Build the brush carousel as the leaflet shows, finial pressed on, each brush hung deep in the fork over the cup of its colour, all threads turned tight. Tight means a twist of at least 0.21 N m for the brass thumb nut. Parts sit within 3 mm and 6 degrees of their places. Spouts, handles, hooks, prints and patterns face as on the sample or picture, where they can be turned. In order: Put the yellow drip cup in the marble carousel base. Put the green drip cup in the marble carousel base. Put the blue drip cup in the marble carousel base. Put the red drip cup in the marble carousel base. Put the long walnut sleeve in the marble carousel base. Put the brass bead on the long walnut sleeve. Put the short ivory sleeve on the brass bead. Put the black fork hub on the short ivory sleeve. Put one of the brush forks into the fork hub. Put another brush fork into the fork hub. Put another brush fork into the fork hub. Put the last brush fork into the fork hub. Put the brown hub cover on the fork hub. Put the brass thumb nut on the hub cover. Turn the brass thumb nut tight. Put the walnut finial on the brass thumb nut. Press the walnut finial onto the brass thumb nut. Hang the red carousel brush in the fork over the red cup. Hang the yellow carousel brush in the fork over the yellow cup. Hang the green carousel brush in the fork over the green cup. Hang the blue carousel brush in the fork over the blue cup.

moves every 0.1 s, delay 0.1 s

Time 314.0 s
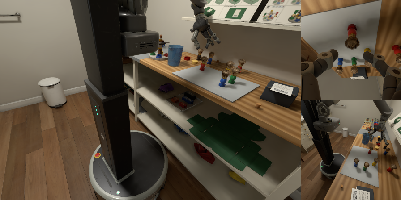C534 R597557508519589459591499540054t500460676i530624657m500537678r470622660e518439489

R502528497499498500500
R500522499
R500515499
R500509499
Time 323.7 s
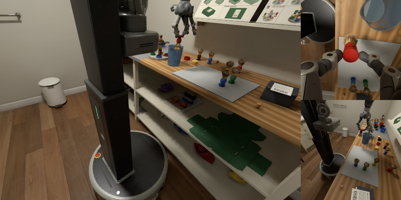C534 R545536501497600496574505567032t500471676i530615664m500526678r470615664e495405448

R459512542503487504500
R466514547504485504500
R476514552504484504500e504514534
R489515555504484505500e509519539
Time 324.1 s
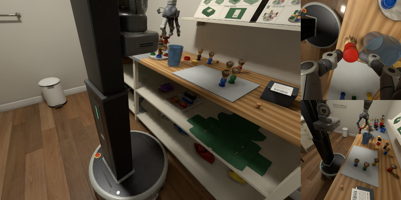C534 R528541520492600498558506581032t500471676i530615664m500526678r470615664e495409459

R503515557505484505500
R517515556506485504500
R529513552505487503500
R537512549505488503500
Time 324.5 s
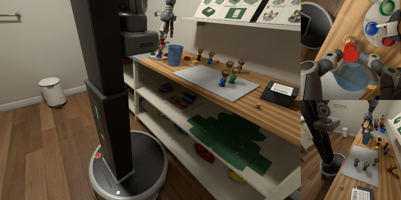C534 R530548544486599501536505593032t500471676i530615664m500526678r470615664e504421477

R542511545505489503500
R545510540505490502500
R545508536505491501500
R537508531504493501500
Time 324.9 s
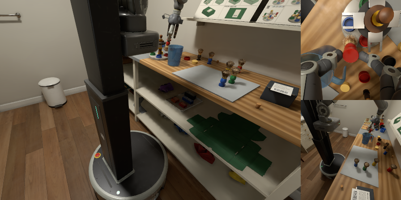C534 R547552564481598503520501598032t500471676i530615664m500526678r470615664e518438488

R523508525503495501500
R509507517502496500500
R496506510
R492504504
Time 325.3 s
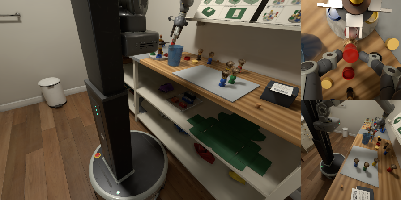C534 R554556574479598504512498599032t500471676i530615664m500526678r470615664e522448493

R495501501
R499500500501500500500
hold
hold
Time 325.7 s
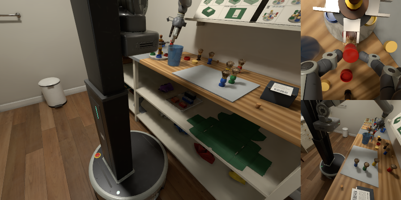C534 R552557574480598505512497599032t500471676i530615664m500526678r470615664e522447493

R498499500500500495500t500503499i500500501m500496499
R496498500499500491500t500504499i500497503m500494499r500497502
R493497500498501489500i500494504r500494504
R494498500498501489500i500496503r500493505
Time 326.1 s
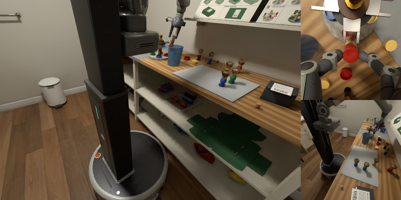C534 R551556574488599505512497599032t500471676i530614666m500526678r470614665e516443494

R494500501498500493500i500497502r500494504
R493500501i500496502r500496503
R492501501i500497502r500497502
R491501501i500497502
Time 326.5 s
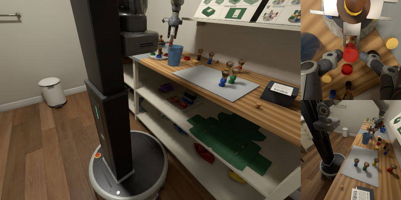C534 R548556575497600502512498599031t500471676i530608669m500526678r470607670e511442495

R490501501
R489500501
R490500501
R492500501
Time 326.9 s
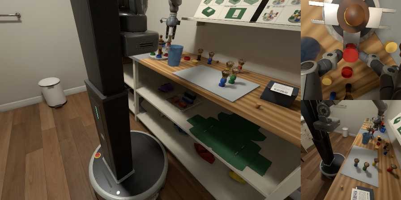C534 R544557575496600502512498599031t500471676i530607671m500526678r470606671e509441495

R495499500
R498499500
hold
hold
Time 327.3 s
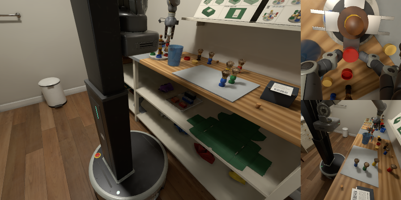C534 R542557575497600502512498599031t500471676i530607671m500526678r470606671e508440495

R500501500t500502499m500497499
R499502500t500501500m500499500
Rt500498500m500502500
Rt500497500m500503500
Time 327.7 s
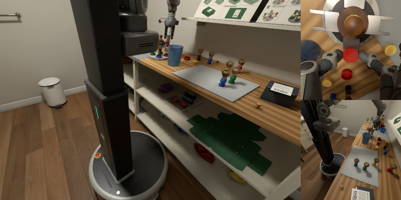C534 R542557575496600503512498599032t500471676i530607671m500527678r470606671e508441495

Rt500496500m500504500
R500499499i500501499m500504500r500501499
R501493499i500509494r500510494
R501485499t500497500i500513490m500504500r500514490
R505474495t500494500i500513490m500506500r500513490
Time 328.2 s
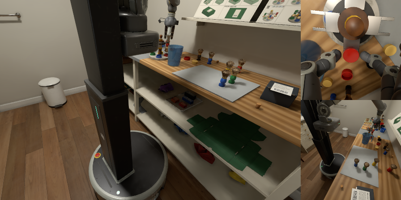C534 R542555575496600502512498599041t500467676i530611667m500532678r470613667e508439494

R510469488499501499500t500494500i500510492r500505496
R519477477498502497500r500505495
R528491467498503495500r500505496
R535502460497504495500i500501499r500505496
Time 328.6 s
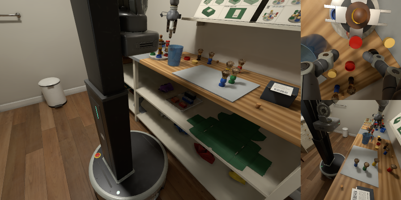C534 R548545568500600501514499599052t500461676i530624658m500537678r470618663e508432487

R538508456497504494500i500501499r500508493e502491490
R540511455497504494500r500505496
R538511455497504494500
R539510455497504493500
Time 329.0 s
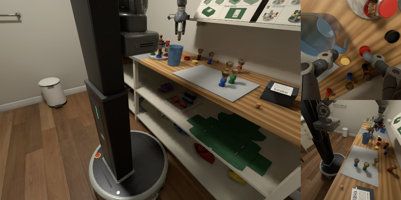C534 R566548549508600497520501598053t500461676i530624657m500537678r470624658e510428482

R539510454497504493500
R538510454497504493500
R539510455497504493500
R539510456497504493500
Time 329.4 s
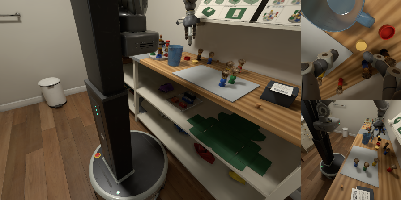C534 R583553529518598493527502596053t500460676i530624657m500537678r470624657e514427479

R539511454497504493500
R538511455498504493500
R539510455498504493500
R539511455498503493500
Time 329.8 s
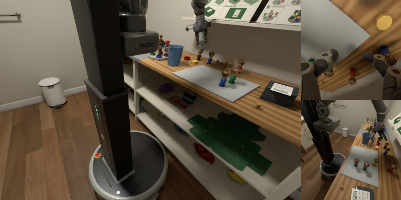C534 R601558509527595488533502594053t500460676i530624657m500537678r470624657e519428477

R539511455498503493500
R539510454498504493500
R537510456498504493500
R531510463499503493500
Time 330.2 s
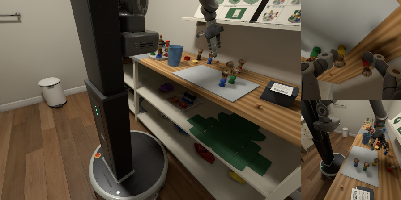C534 R619562489536592484538502592053t500460676i530624657m500537678r470624657e527432476

R524510472499502495500
R514511483499501497500
R506512494
R501508499500500499500
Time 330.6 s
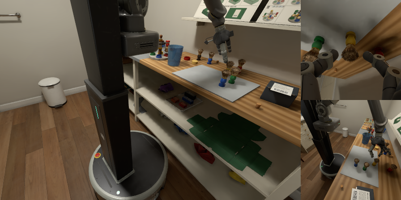C534 R628567479540590482541500591053t500460676i530624657m500537678r470624657e532436476

hold
hold
hold
R502504500
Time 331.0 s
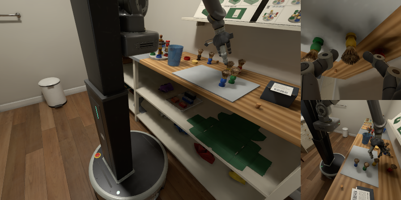C534 R629568478541589482541500591053t500460676i530624657m500537678r470624657e532437477

R504510499
R508518496
R511524495t500504500m500495500
R512526495t500505500m500494500
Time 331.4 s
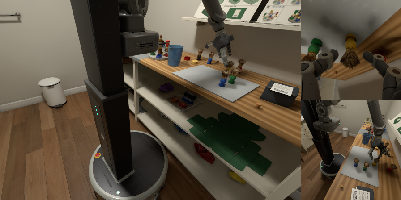C534 R631574477541589481541500591053t500461676i530625657m500537678r470624657e537442478

R511524495t500505500
R508517496t500501500m500498500
R504510497t500504499i500498502m500494498r500498502
R502504499t500503500i500501500m500499500r500500499
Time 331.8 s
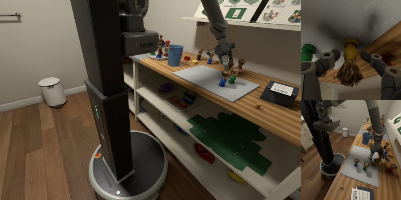C534 R636583476541589481541500591043t500465676i530625657m500532678r470624657e542449479

Ri500499501m500496499r500499501
Ri500500499m500502501r500501499
Rt500503500m500497500
Rt500505500m500496500
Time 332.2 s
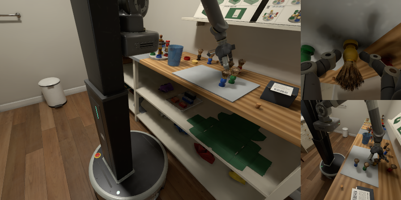C534 R636584476541589482541500591038t500468676i530621660m500529678r470623659e542449479

Rm500495500
Rt500504500m500496500
Rt500504500m500496500
Rt500501500m500498500
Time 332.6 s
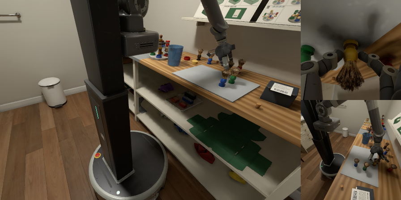C534 R636584476541589482541500591029t500472676i530619662m500525678r470623659e542449479

Rt500503499i500504497m500494498r500500499
Rt500506498i500499500m500489496r500496503
Rt500507498i500495504m500489496r500492506
Rt500508498i500492506m500489497r500493506
Ri500492506r500495503
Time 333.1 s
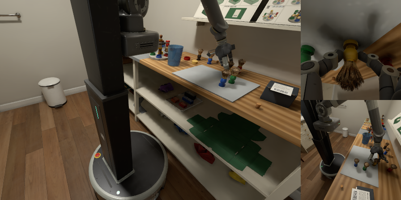C534 R636584476541589482541500591027t500473676i530617663m500523677r470613667e542449479

Ri500492506r500498501
Ri500492505r500497502
R499499500i500493504r500493504
R499494500500500501500
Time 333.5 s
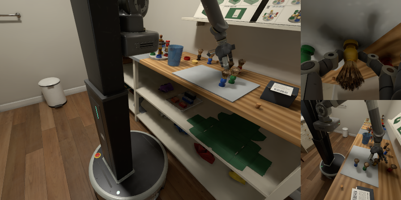C534 R636584476541589482541500591027t500473676i530607671m500524678r470609670e542449479

R498489500502500503500i500495503m500488496r500496502
R492491499505502509500i500494503r500496502e511485473
R486495498509503516500r500496502e521486459
R481498498513504524500e527493451
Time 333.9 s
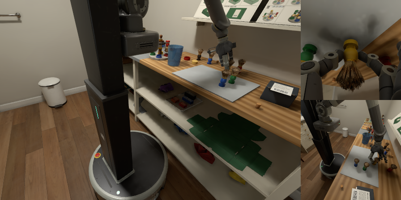C534 R633581476532594485543500590027t500473676i530600674m500524678r470602673e546443468

R478500499515504528500i500497501r500496502e530503451
R480500501514504526500e528510459
R486500501511503520500i500497501r500497501e522512471
R494503499
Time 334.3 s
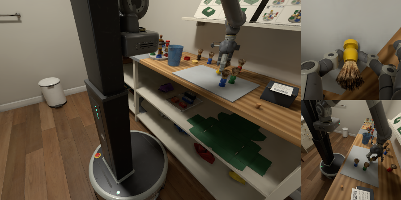C534 R623581475496600502548500588027t500473676i530596676m500524678r470598675e557446452

R501507497500501501500
R506510496496501494500r500498500
R509512494494500489500t500505498m500491497r500499500
R508513495494500489500t500502500m500497500
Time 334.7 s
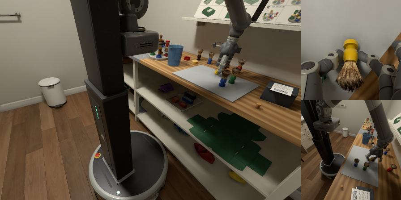C534 R625584474497600501549500587027t500473676i530595676m500523677r470595676e557447455

R505512497495500492500t500499500m500501500r500502500
R503506498497500495500t500498500m500502500
R500500499t500497500m500503500
R497500501t500496500m500504500
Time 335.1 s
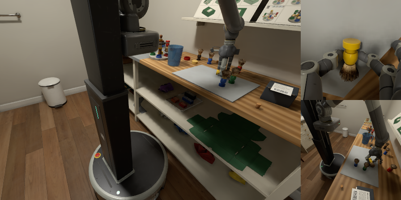C534 R627587473507600496549500587031t500471676i530595676m500526678r470597676e555447459

R495501504t500495500i500514492m500506500r500513492
R491501506i500520489r500517490
R487500507t500497500i500520488m500504500r500516490
R488501506i500516489r500515490
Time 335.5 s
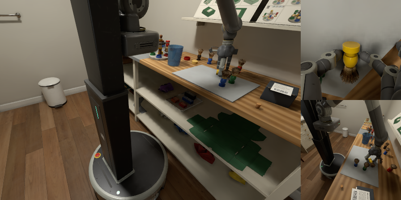C534 R624588474508600496549500587041t500467676i530610668m500531678r470609669e553446460

R491501506i500511492r500512491
R495500503i500507494r500509493
R498499501i500503497
Ri500503497r500502498
